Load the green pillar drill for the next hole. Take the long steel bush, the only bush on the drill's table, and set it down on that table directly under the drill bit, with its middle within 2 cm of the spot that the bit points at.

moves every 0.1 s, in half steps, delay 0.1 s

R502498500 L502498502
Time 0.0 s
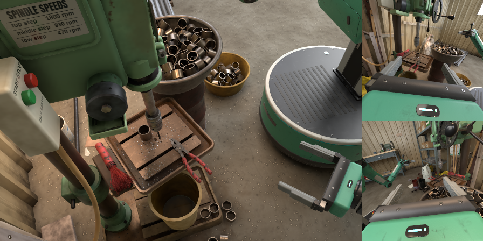C554 R504630484508507401400505492110e568682568 L555648327418507557557502582110e655694352

L495508512500494504500
L482524529503484510500
L470536546505474516500
L467542556505470518500
L465540558503468518500
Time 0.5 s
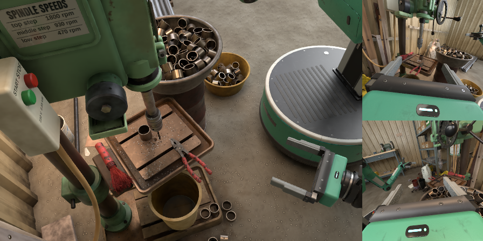C554 R504630484508507401400505492110e568682568 L550655336410497543543505590110e655702370

L463540558503468520500e483536641
L463536560505468520500e478526649
L463534562505468518500e476514651
L474522545503478514500e497504596
L487510523502490508500e527500517
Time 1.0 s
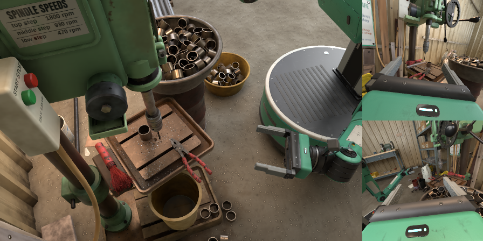C554 R504630484508507401400505492110e568682568 L540663350403481517517506598110e652708401

R502498500 Le548498459
Le553494443
L502498498500500500493e551492441
L491506515500492504500e537494480
L474518541503480512494e503502560
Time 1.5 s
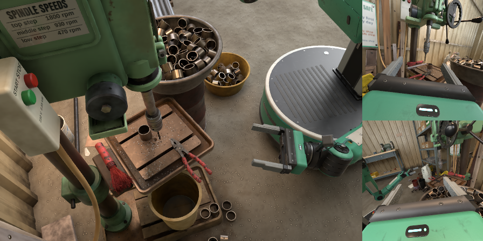C554 R504630484508507401400505492110e568682568 L539664352403478513512506599103e664707395

L463522560505470518500e469504626
L459522564505468520500e454498647
L470514548503476514500e475494587
L487506523e510500501
Le533504444
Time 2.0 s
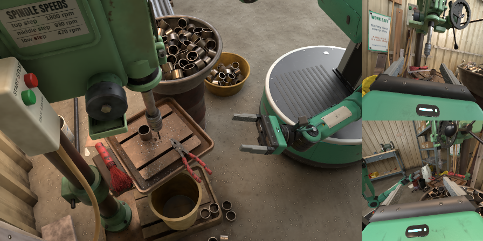C554 R504630485508506401400505492110e568682568 L531669365406466491489503599099e659707418

L502500498e534502432
Le531500436
Le525498443
L493502510502496500495e511500473
L470512542504486500500e474502547
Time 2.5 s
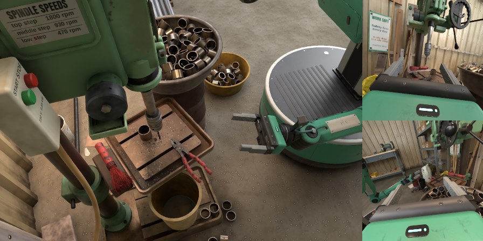C554 R504630484508507401400505492110e568682568 L530669365406466490489502599094e666707404

L451518563506480494495e458502574
L449514559507484486500
L458510546507492480500e497500362
L460514540509494476496
L452518545510494467500
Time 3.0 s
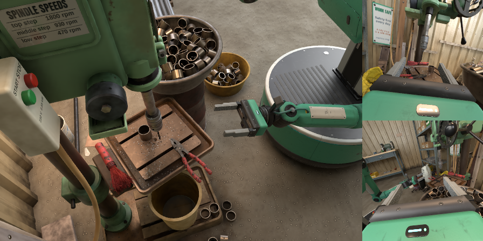C554 R504630484508507401400505492110e568682568 L519673378405478478477499597085e661707401

L442518547510494463496
L440516543510494463500
L436514537510494463500
L432510532510494463500
L429510522512492463500
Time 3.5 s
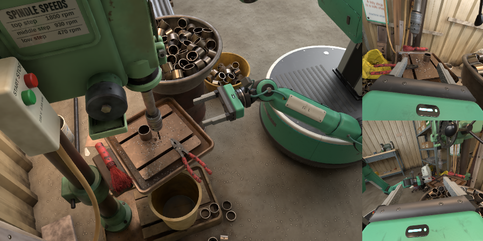C554 R504630484508507401400505492110e568682568 L500678391405515471470498596081e634704379

L429508514512492465500
L428508504510492465500e391474528
L430510494510492465500e395468528
L433510488510492465500e401462523
L443510483510492469500
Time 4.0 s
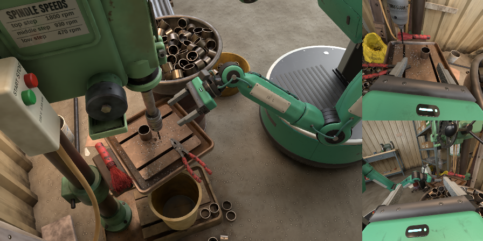C554 R504630485508507401400505492110e568682568 L482681392416544468464499593081e611699384

L461508484507494480500
L483502491503496490500
hold
hold
hold
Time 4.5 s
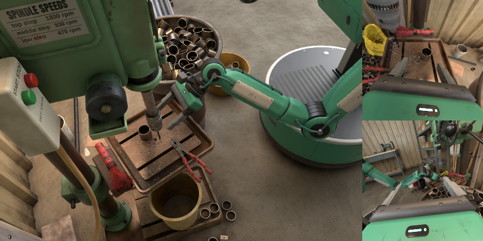C554 R504630485508506401400505492110e568682568 L475683389424556467460500592081e598692386

hold
hold
hold
L502496498
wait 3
L482512495
L462524492
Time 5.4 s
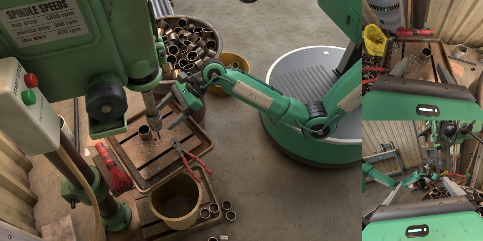C554 R504630485508506401400505492110e568682568 L474683389424556467460500592081e597692386

L447534489
L441540487
L441540485
L447536485e468478510
L461526486502502502500
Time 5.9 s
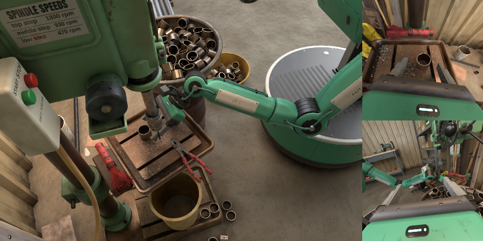C554 R504630484508507401400505492110e568682568 L458694385424556466460500592081e589686387

L474516491
L488508493500500500500
hold
hold
L502498500500500500460
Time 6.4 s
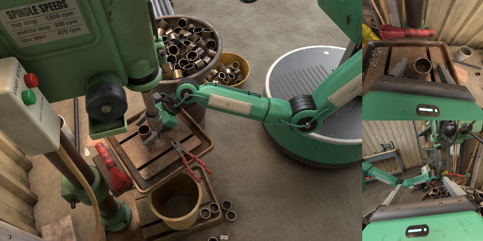C554 R504630485508506401400505492110e568682568 L455696384424556467460500592081e586685387

L500498500500500500460
L500498500500500500460
L502498500500500500460
L502498500500500500490
L502498500500500500490
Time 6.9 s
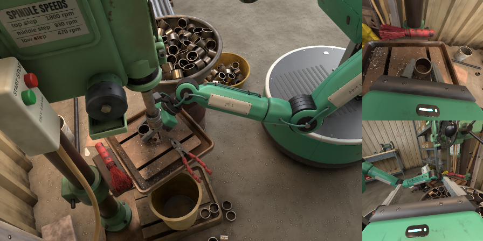C554 R504630485508506401400505492110e568682568 L455696384424556467460500592041e586684387

L502498498500500500490
hold
hold
hold
hold
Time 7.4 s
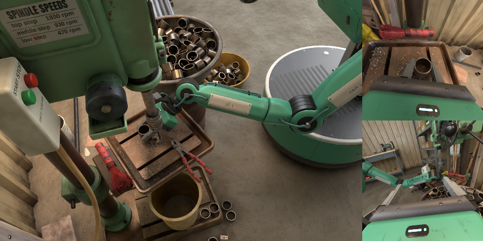C554 R504630485508506401400505492110e568682568 L455696384424556467460500592041e586684387

hold
hold
L506486500
L516478499
L536478492500498502500
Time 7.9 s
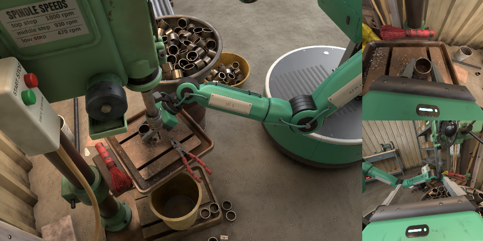C554 R504630485508506401400505492110e568682568 L456694384424556467460500592041e587685387

L555488479500496502500
L558496453500494500500e545528476
L549500433502494500500e540520470
L536506432500494500500
L527512444
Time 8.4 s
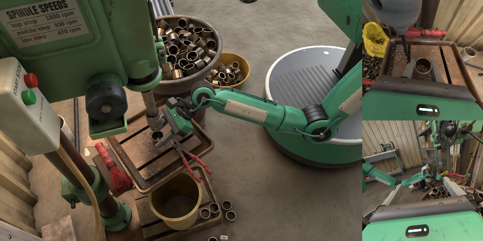C554 R504630484508506401400505492110e568682568 L469694372425556464456500590041e598691380

L518518465
L509518481
hold
L502506498
hold
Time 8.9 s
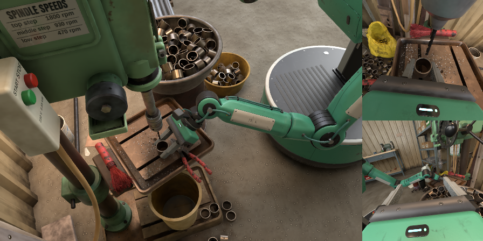C554 R504630485508506401400505492110e568682568 L471696367425555463456500590041e601692377

hold
hold
hold
L502498500500500500500
hold
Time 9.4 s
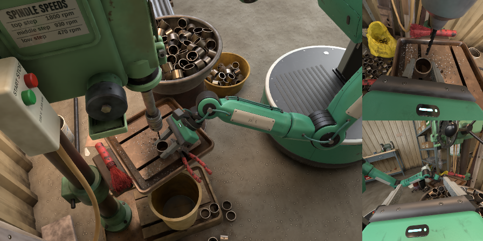C554 R504630484508506401400505492110e568682568 L471696367425555463456499590041e601692377

hold
hold
L500498500500500500523
hold
hold
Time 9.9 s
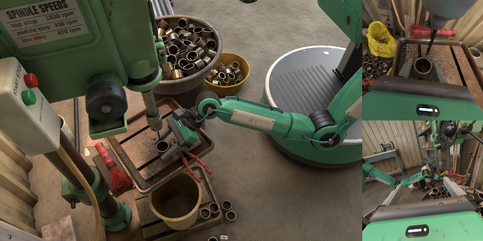C554 R504630484508506401400505492110e568682568 L471696367425556463456500590064e601692377

hold
L508494502
L525482511
L543464520500500500507
L560448529
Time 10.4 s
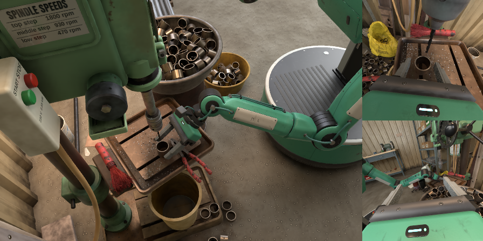C554 R504630484508506401400505492110e568682568 L476693369425556464456500590071e603693376

L572436534500500500523e528516507
L578434538e529516510
L574438538500500500518e523514511
L564448531
L549462523
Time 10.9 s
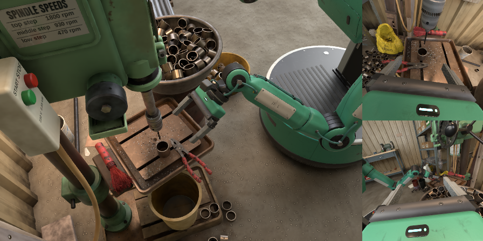C554 R504630485508506401400505492110e568682568 L494677379425556464456499590110e611697378

L527480511
L508494502
hold
hold
hold
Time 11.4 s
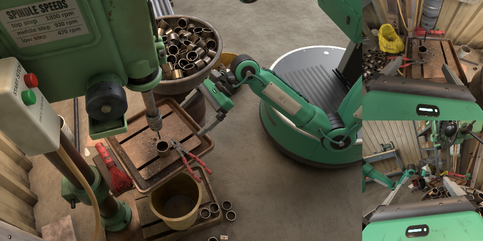C554 R504630484508506401400505492110e568682568 L498675380425556464456500590110e612697378

hold
hold
hold
hold
hold
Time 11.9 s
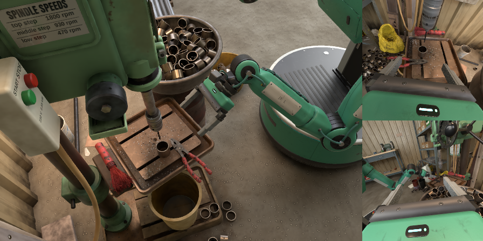C554 R504630484508506401400505492110e568682568 L498675380425556464456500590110e611697378

done
